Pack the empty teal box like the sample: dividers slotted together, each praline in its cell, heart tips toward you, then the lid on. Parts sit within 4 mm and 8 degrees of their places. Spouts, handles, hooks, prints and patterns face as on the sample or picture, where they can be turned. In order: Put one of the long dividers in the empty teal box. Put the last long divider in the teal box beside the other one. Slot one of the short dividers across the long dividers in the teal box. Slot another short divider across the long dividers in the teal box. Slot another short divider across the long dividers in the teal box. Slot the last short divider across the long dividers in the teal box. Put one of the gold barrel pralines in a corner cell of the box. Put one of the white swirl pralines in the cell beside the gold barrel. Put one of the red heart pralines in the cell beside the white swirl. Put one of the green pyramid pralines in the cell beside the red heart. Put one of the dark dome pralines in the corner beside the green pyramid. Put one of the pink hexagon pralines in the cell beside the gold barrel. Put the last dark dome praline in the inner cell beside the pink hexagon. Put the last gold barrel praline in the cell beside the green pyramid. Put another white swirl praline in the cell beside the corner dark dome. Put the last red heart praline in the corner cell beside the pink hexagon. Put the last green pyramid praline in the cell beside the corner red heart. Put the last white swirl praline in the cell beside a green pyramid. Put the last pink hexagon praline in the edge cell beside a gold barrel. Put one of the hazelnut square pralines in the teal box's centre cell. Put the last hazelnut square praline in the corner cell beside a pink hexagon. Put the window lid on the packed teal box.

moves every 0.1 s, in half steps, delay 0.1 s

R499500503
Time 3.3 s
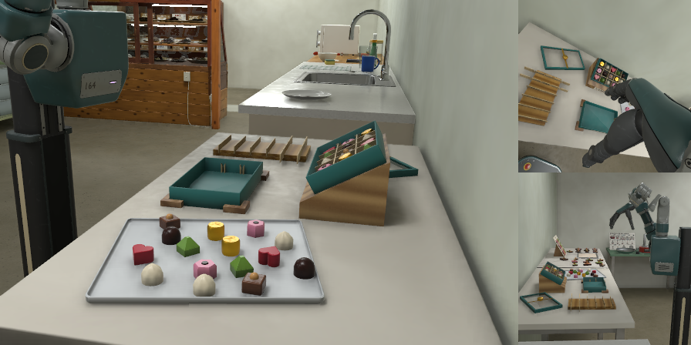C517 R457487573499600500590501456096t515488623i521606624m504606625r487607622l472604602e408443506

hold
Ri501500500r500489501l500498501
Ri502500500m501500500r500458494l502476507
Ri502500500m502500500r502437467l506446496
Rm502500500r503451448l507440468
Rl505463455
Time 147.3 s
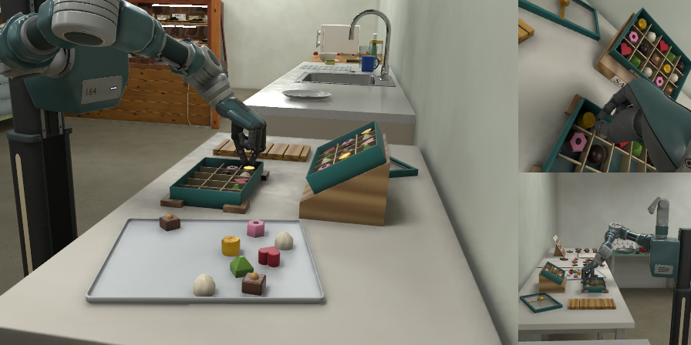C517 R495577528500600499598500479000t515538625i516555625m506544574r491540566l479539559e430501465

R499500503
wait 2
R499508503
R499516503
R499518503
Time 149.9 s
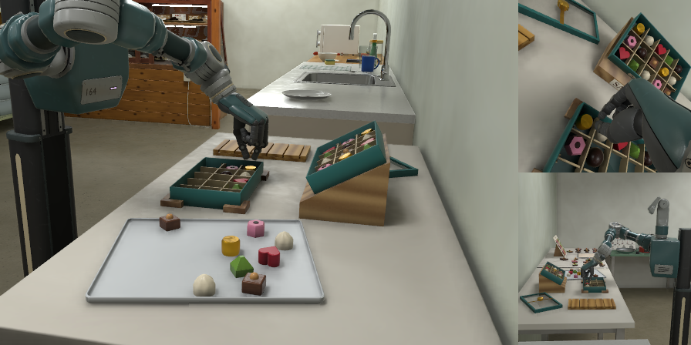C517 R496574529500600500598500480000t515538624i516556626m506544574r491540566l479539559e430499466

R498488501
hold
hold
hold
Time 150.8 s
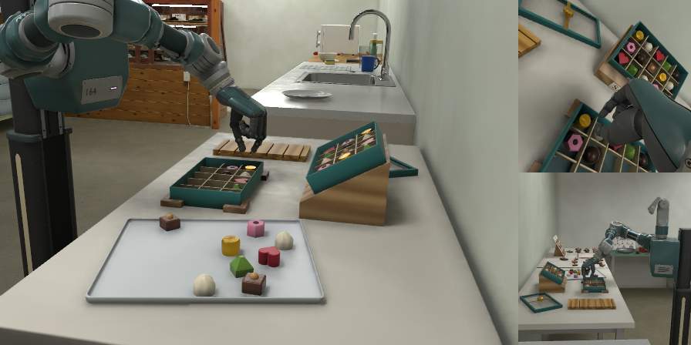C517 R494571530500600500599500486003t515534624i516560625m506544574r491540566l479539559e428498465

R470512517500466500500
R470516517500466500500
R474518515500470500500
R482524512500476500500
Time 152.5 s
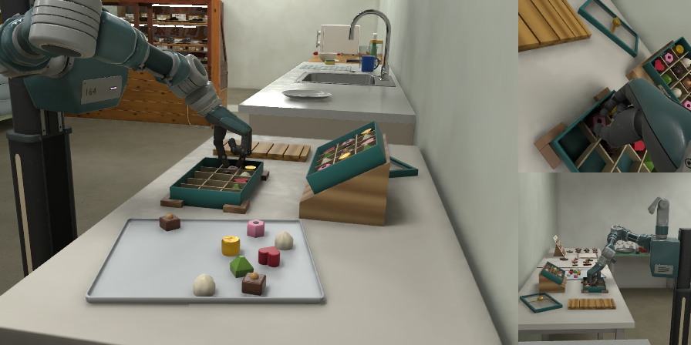C517 R486581533499600500598501521004t515533624i516561625m506544574r491540566l479539559e424505459

Rt500502500i500499501
Ri500499500
R499502503500498500500t500506499i500496499m500500498r499501498l500500498
R498502504500492500500m500500497r500500497e496494498
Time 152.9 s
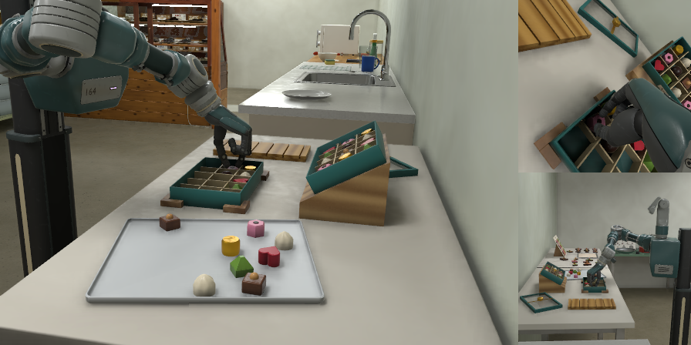C517 R486581533499600500598501521003t515534624i516560626m506544574r491540566l479539559e424505459

R496502505500486500500i501496499m500500497r500500497l500500497e493490497
R496502505499480498500m500500497r500500497
R496502505500480500500m500500497l500500498
R496502505500488500500r500501498
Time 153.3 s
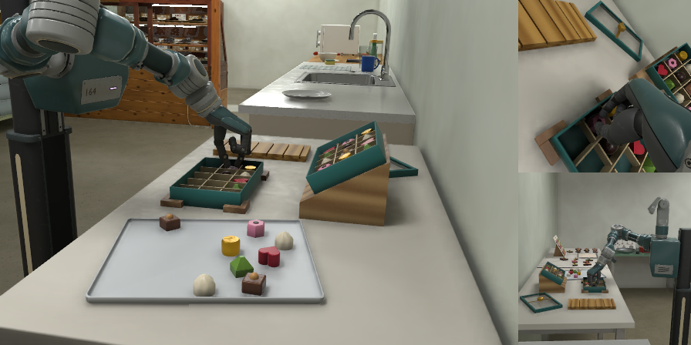C517 R485581534500600500596500529000t515536624i516558625m506544571r490540563l479540556e423504459

hold
hold
hold
Ri500498499
Rt501499500i500500499m500500502r500500502l500500502
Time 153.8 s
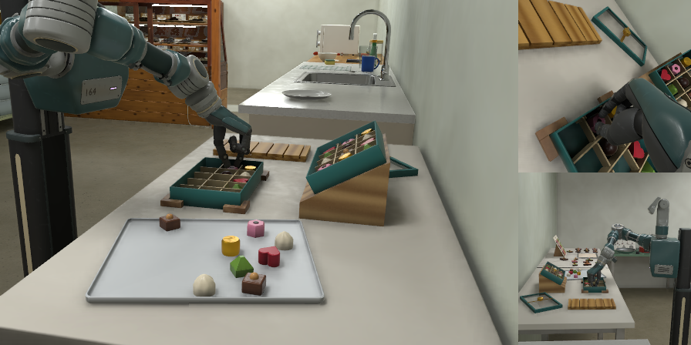C517 R485581534500600500594500534000t515536624i516558625m506544569r490541561l479540555e423503459

Rt500496500i499503500l500500504
Rt500495500i499504500m500500502
Rt500495501i499504501m500500502r500500502
Rt500495501i499504501m500500502
R499498503m500500502r500500502
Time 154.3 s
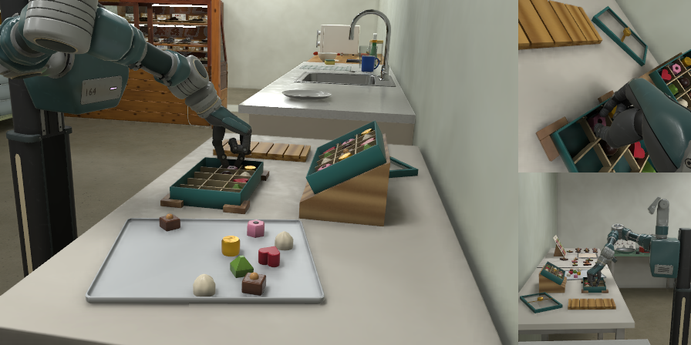C517 R485581534500600500594500534005t515533624i516561625m506544572r490541563l478540559e423503459

R499496503
R499484503t501500500r500500502
R499466503t500501500
R499454503i500499500
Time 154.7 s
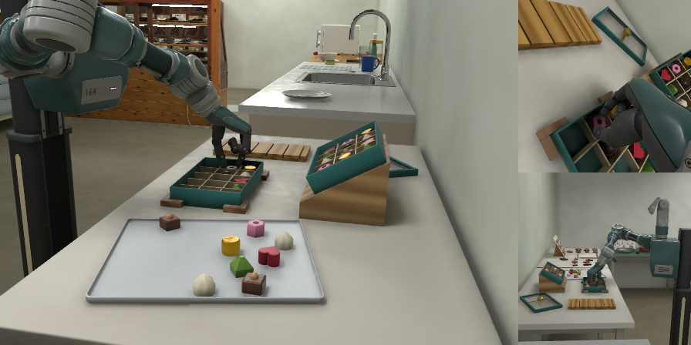C517 R485581534499600500594500534009t515530625i515563626m506544574r490541565l478540559e423503459

R499450503m500499501
R499462503
R499480503
hold
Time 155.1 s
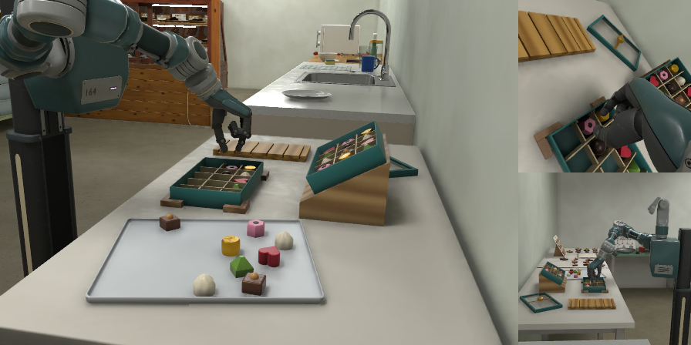C517 R485571534500600500594500534007t515531625i515563626m506543574r490541566l479540559e420497459

hold
hold
hold
R500498488500502500500t500496500i500505500
R501496473500506500500t500490500i500510500
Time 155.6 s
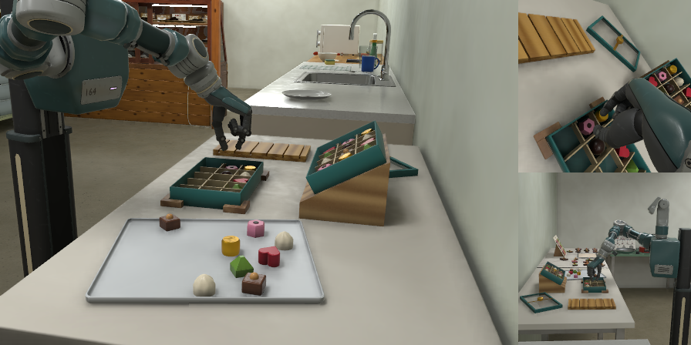C517 R485571534500600500594500534007t515531625i515563626m506543575r490541566l479540559e420496459

R502494451500512500500t500488500i500513500
R503494434500516500500
R503494412500520500500e445502471
R503494401500524500500e437500469
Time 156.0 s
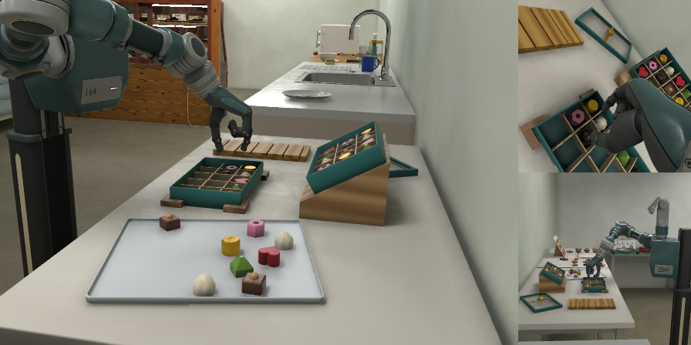C517 R486570527500600501596500529023t515520625i515574626m506543575r490541566l479540559e414497455

R504492395500526500500
R504494395498526501500
R505494394498524501500
R504496392498524501500
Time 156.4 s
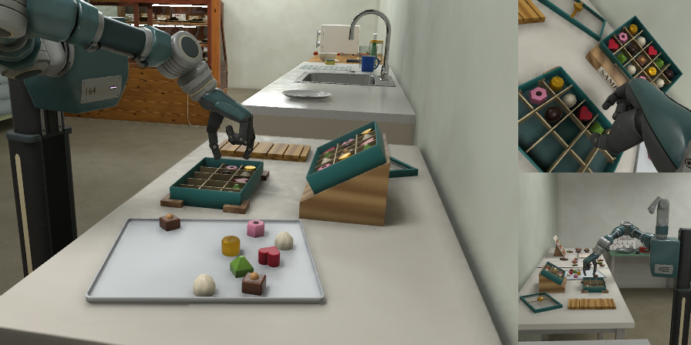C517 R487568503500600501599500510027t515518625i515576626m506543575r490541566l479540559e401498449

R504498392497526499500
R503498394499526498500e460508490
R504500395500526500500
R505500394500524500500
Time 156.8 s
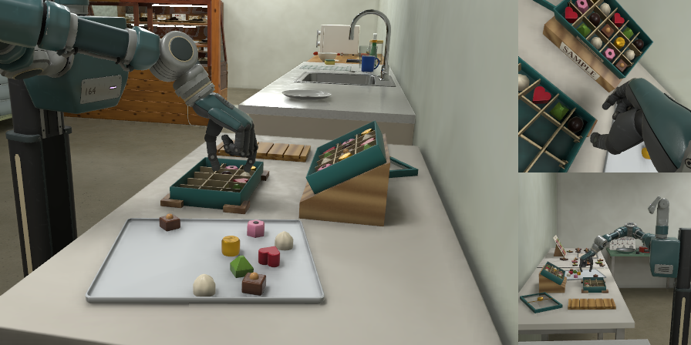C517 R487568483499600501600501494027t515518625i515576626m506543575r490541566l479540559e391500445

R505504394498524501500
R504504392497526499500
R504506395497526499500
R503510398499524498500e496508498
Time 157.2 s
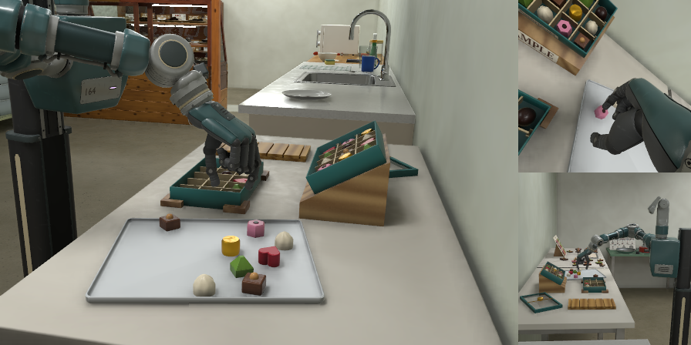C517 R489569458499600501597501474027t515518625i515576626m506543575r490541566l479540559e386503444

R503518405500522500500
R503522417498520501500
R502526444498514501500
R501524468499508498500
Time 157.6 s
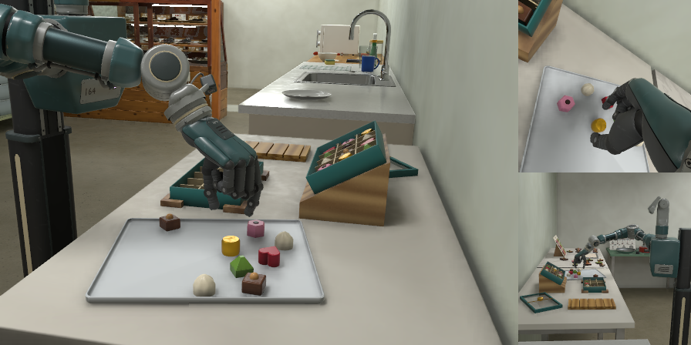C517 R490573437499600502591501459027t515518625i515576626m506543575r490541566l479540559e387505444

R500516488499504498500
hold
hold
hold
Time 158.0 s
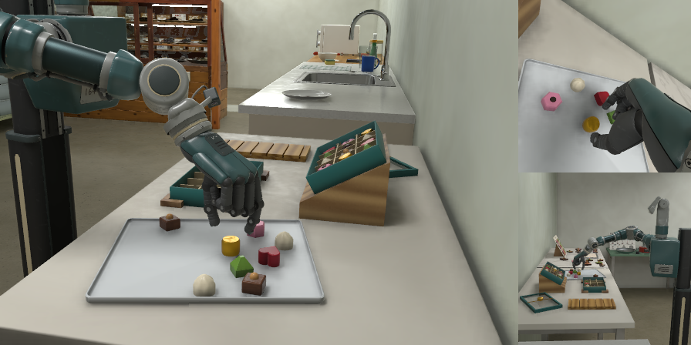C517 R490576433500600501590501456027t515518625i515576626m506543575r490541566l479540559e387507443

R498516504498500501500t501507500i500494500
R498532504498502501500
R498534504t500507500i500494500
R499520503t500506500i500494500
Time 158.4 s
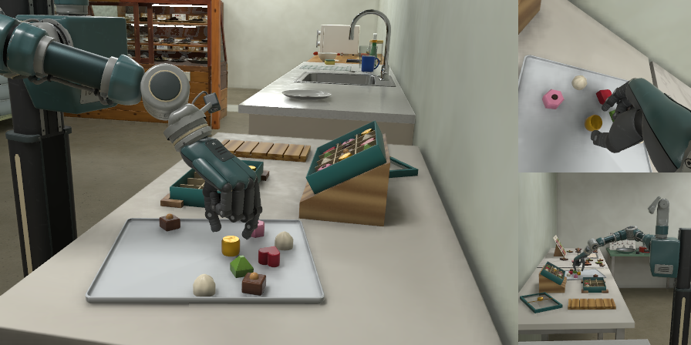C517 R490578433499600501590501456022t515521625i515573626m506543575r490541566l479540559e388508443

R499510503t500505500i500494500
Rt500505500i500494500
Rt500503499i500496499
Rt500505498i500495498m500500498r500500498l500500498
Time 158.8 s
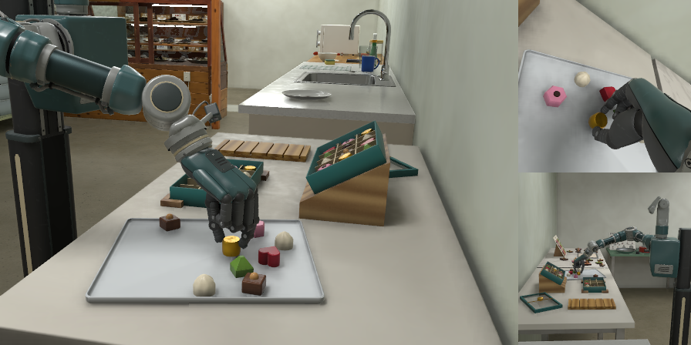C517 R490582433499600500589501455012t515528625i515567626m506543575r490541566l479540559e389509443

Rm500500497r500500497
Rm500500497l500500497
Rm500500497r499500497
R498496504
R498486504t500504499m500500497r500501498l501500499
R499472506
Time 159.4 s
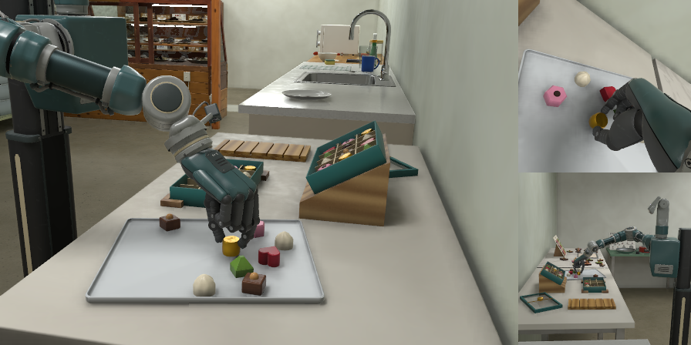C517 R490583433499600500589501455012t515528624i515567625m507543571r490541562l478540556e389509443

R496458524500504500500
R492452546500510500500
R488454574500516500500e496472505
R484464594498520501500e507470507
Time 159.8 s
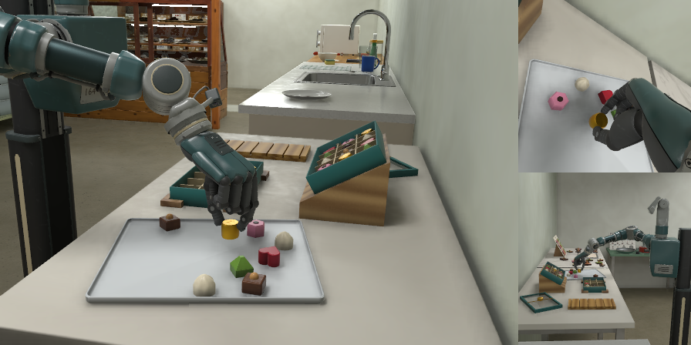C517 R489575437499600501588501452012t515528624i515566625m507543568r490542561l479540555e387506443

R481476607498522501500e517474508
R481484610500522500500e525478510
R482488609500524500500
R482492609501524502500
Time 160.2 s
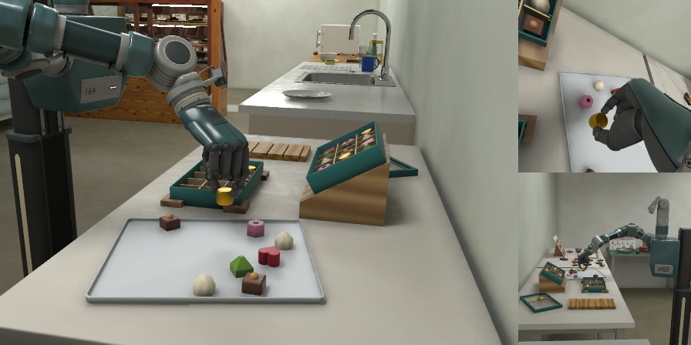C517 R486570457500600500580500440012t515528624i515566625m507543568r490542561l479540555e390500445

R482496612501524502500
R482500612502524499500
R481506610500524500500
R481510607501522502500e581482541
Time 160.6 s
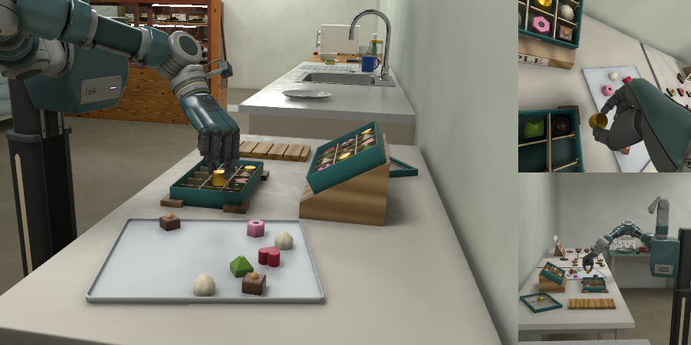C517 R482569479500600500568500427012t515528624i515566625m507543568r490542561l479540555e402496449

R484518594501520502500
R488524577500516500500
R492530546500510500500
R494528520
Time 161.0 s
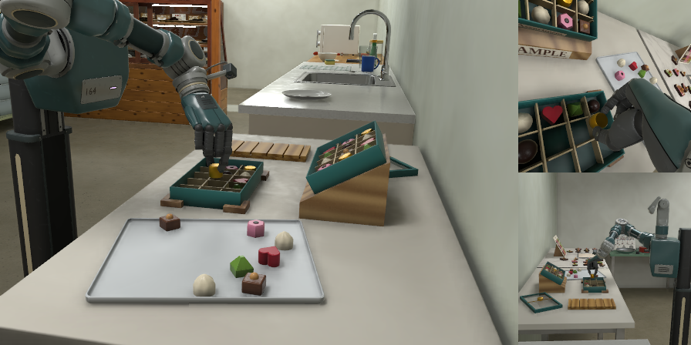C517 R479571497499600500558500419012t515528624i515566625m507543568r490542561l479540555e417494458

R496518505
R498506504503500501500
hold
R501498502500500500500
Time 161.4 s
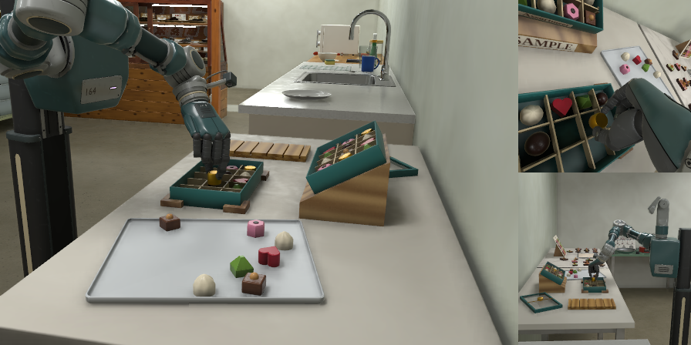C517 R478576501499600500556501417012t515528624i515566625m507543568r490542561l479540555e421496459

R499502503t500503500i501497500
R499514503t500501500i500499500
R500526504t500499500i500501500
R499522503499500498500t500499500
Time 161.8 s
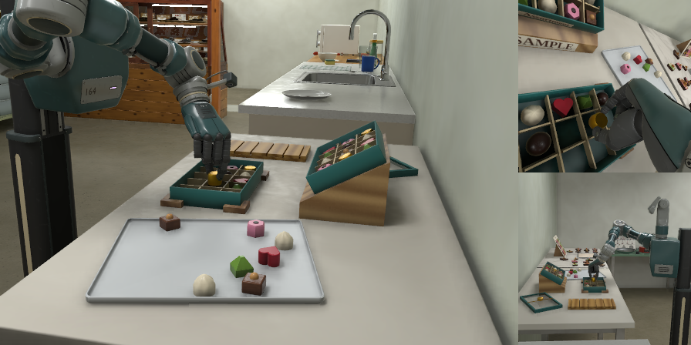C517 R478577501499600500555501417013t515527624i515567625m507543568r490542561l479540555e421497459

R499510503t500498500i500502500
R499496503t500498500i500503500
R499488503t500494500i500505500m500500501r500500501l500500501
R501476502m500500502r500500502l500500502
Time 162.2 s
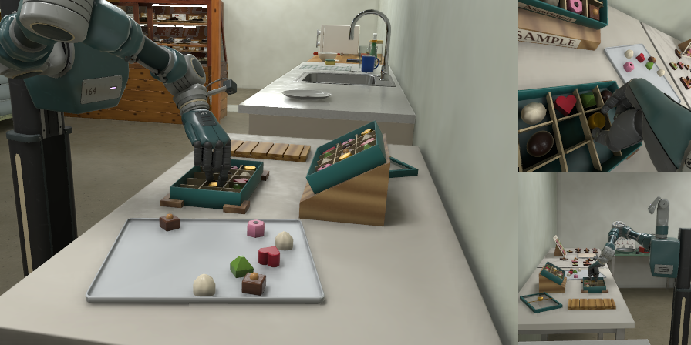C517 R478580501500600500555500417016t515525624i515569625m507543568r490542561l479540555e422499459

R502468496m500500504l500499502
R513464472498498501500i500501500m500500504r500500502l500500502
R528466444498496501500m500500504l500500502
R543474420500496500500r500500502
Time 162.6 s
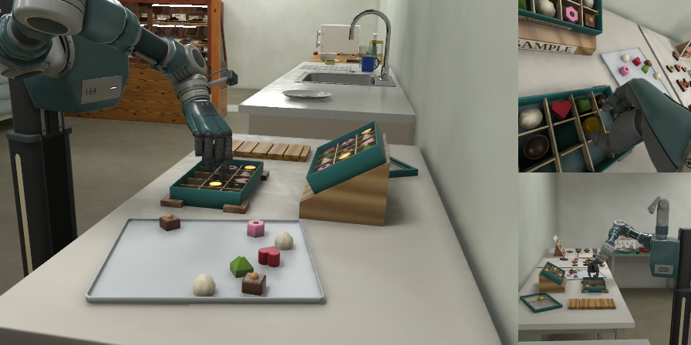C517 R479574499500600500556500417023t515521624i515573625m507543572r490541563l479539557e419496458

R549482406500496500500e458502475
R553488401500494500500r500499501l500500501e465506480
R553492401499494498500e476510485
R553498401499494498500r500499501
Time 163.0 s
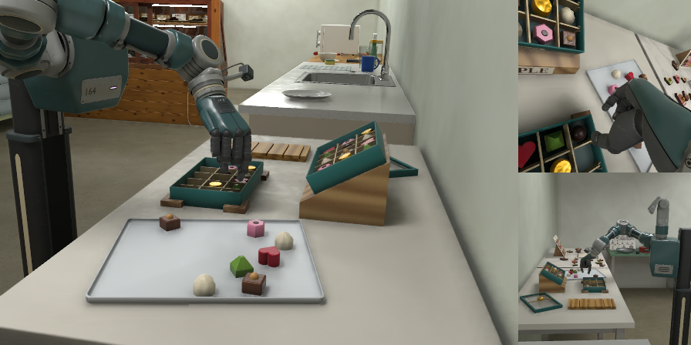C517 R489570480499600500559501419023t515520624i515574625m507543574r490541565l479539559e411496454

R552502400499494498500
R554504399499494498500
R553508401499494498500
R548514409499494498500
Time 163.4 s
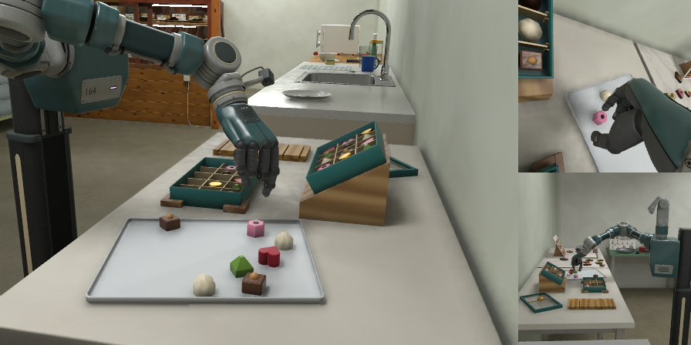C517 R499571462499600500562501421023t515520624i515574625m507543574r491540566l478539560e409499452

R543520420
R532524443499496498500
R520524468
R509516487
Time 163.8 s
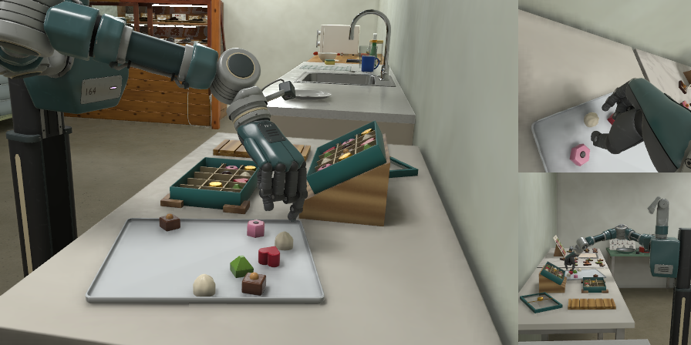C517 R509575442499600500565501424023t515520624i515574625m507543574r491540566l478539560e413505452

hold
hold
hold
hold
R498518504t500503500i500497500
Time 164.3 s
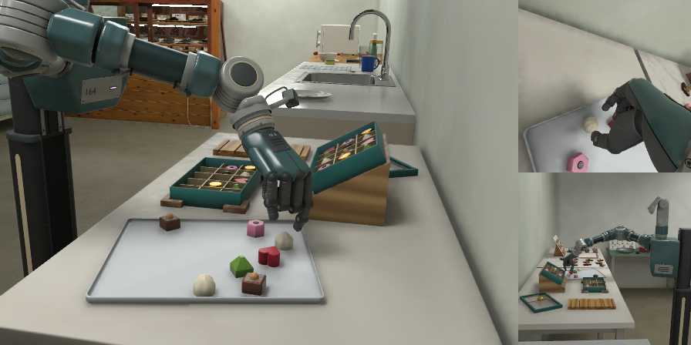C517 R511577440500600500565500424023t515520624i515574625m507543574r491540566l478539560e414506452

R498534504499500503500t500505500i500495500
R498534504t500505500i500495500
R499520503t500505500i500495500
R498510504t500504500i500495500
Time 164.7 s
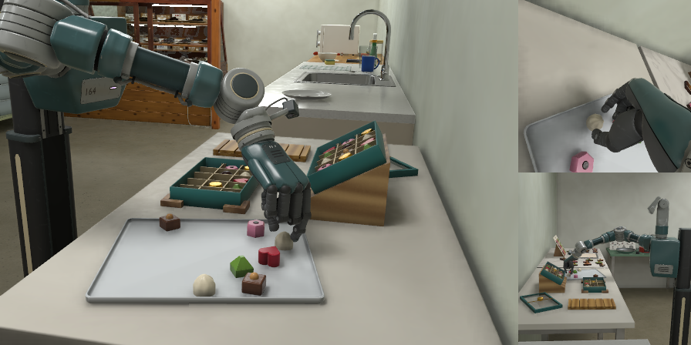C517 R510582440499600500565501424017t515525624i515569625m507543574r491540566l478539560e415508452

Rt500504500i500495500
R499500503t500504500i500495500
Rt500501500i500498500
Rt501504499i501495499m500500498r500500498l501500499
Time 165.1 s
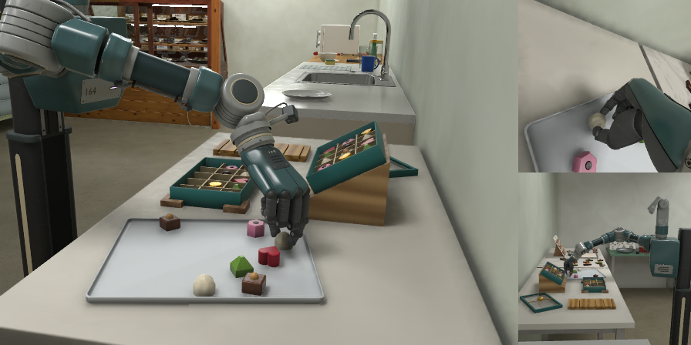C517 R510584440499600500565501424011t515528625i515565626m507543574r491540566l478539560e415509452

Rm500500497r500500497l501500497
Rt501506499i501494499m500500497
R499496503t500506499m500500497r500500497l500500498
R499484503
R497470507m500501498r499501498l500501498
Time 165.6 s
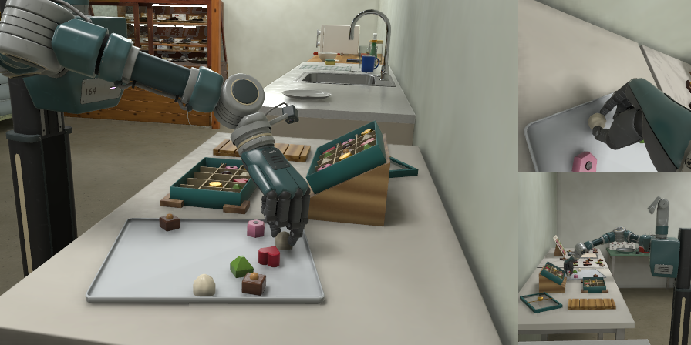C517 R510583440499600500565501424010t515529625i516564626m507543571r491540563l479539557e415509452

R485456521e484470498
R471450543
R454452565
R444464584
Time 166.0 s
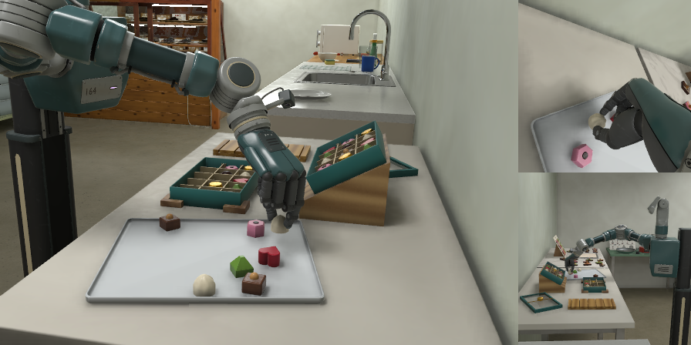C517 R508576444499600500565501424010t515529625i516564626m507544569r490541561l479540555e412504452

R438476592
R438484595
R436490596
R434496597500498500500
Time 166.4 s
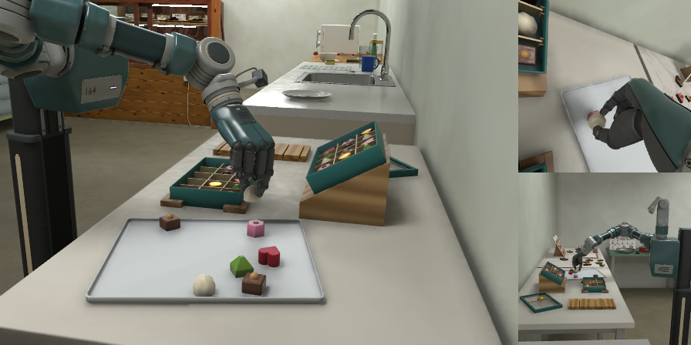C517 R496570461499600500565500424010t515529625i516564626m507544569r490541561l479540555e405499450

R435502599e494484502
R438510595
R446518585501500502500
R453526571
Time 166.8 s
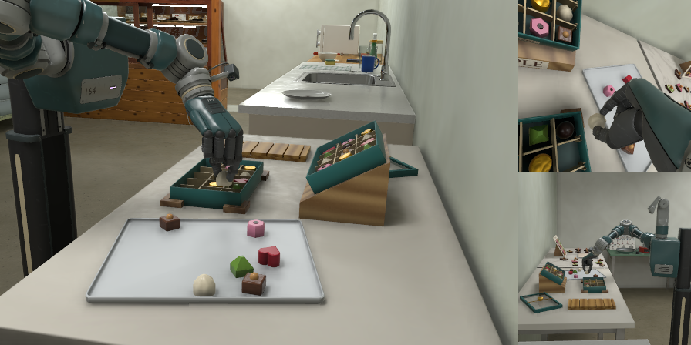C517 R483570480500600499566499425010t515529625i516564626m507544569r490541561l479540555e404496450

R472530545
R487530520
R497520507
hold
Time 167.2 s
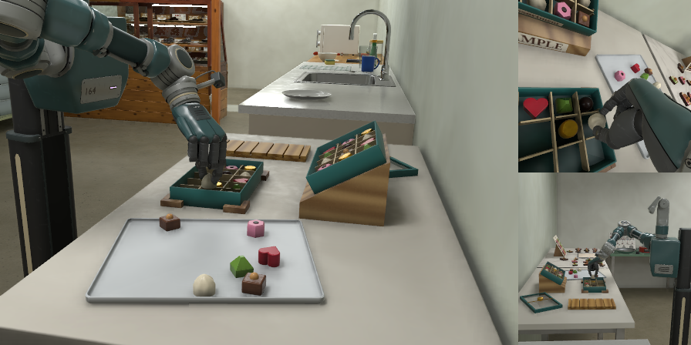C517 R476576490499600499566500425010t515529625i516564626m507544569r490541561l479540555e408498451

hold
hold
R498514501t500503499i500497499
R498526501t500501500i500499500
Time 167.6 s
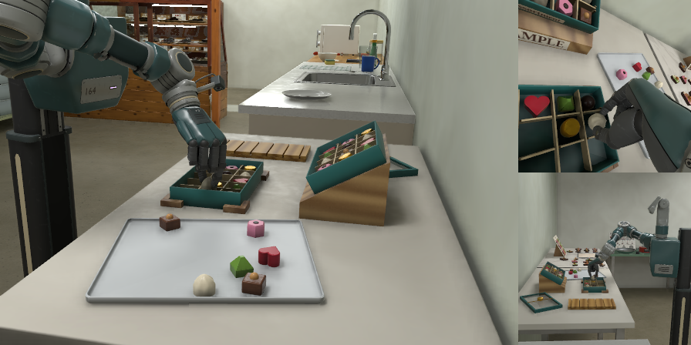C517 R476577490499600500566500425010t515529625i516564626m507544569r490541561l479540555e408498451

R498524501t500499500i500501500
Rt500498500i500502500
R499496503t500498500i500502500
R499488503t500497500i500504500
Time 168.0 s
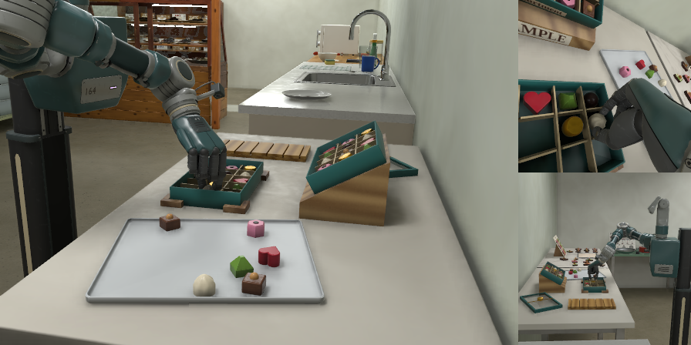C517 R476581490499600500566500425012t515528625i515565626m507544569r490541561l479540555e409501451

R499478503t500491500i500510500m500500502r500500502l500500502
R499470498t500490500i500511500l500499503
R509466480500502500500t500493499i499507499m500500502r500500502
R519466456500506500500m499499503r500500502l501499502
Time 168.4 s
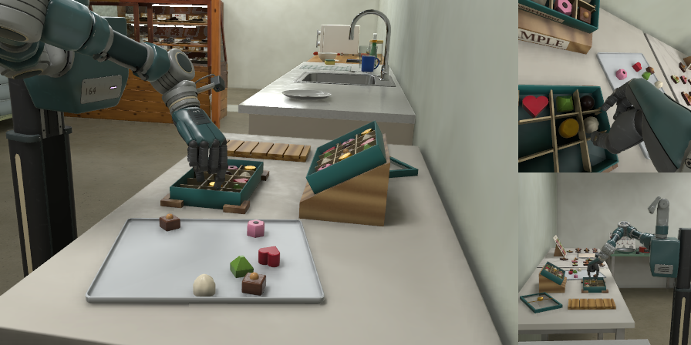C517 R476576489499600500566500425026t515519625i515575626m507544571r490541563l478540557e408499451

R532470432500510500500m499499503r500500502e474490493
R538476416500514500500r500500502l500500501e476494492
R541484409500514500500m500500501l500500501e484502494
R542488406500514500500e492506495
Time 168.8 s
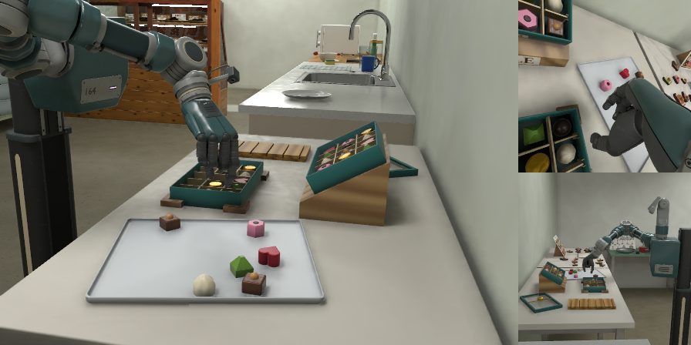C517 R483571474499600500560501420028t515517624i515576625m506543574r490541565l479539559e403497450

R542492406499514498500r500500501
R543496408499514498500
R541500409499514498500
R541502409499514498500
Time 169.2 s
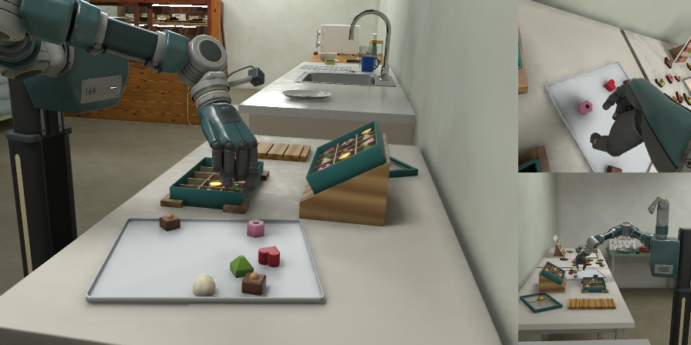C517 R491570457499600501553501415028t515517624i515576625m506543574r490541566l479539559e403498449

R542504406497514499500
R541508409498514501500
R538512418500512500500
R531518430499512498500
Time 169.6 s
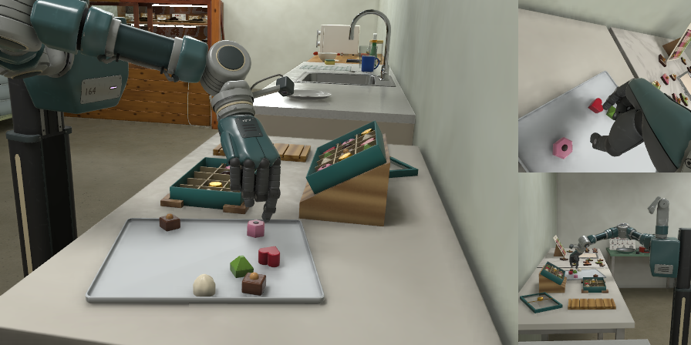C517 R500571437498600501544502410028t515517624i515576625m506543574r490541566l479539559e408502451

R521522451
R515520471497504499500
R507512488
R502504499499502498500
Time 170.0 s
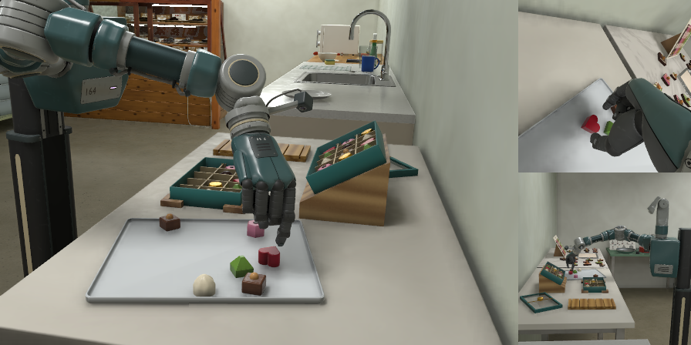C517 R505576425499600501538501408028t515517624i515576625m506543574r490541566l479539559e414506452

hold
hold
R499516503t500502500i500498500
R499532503t500504500i500495500
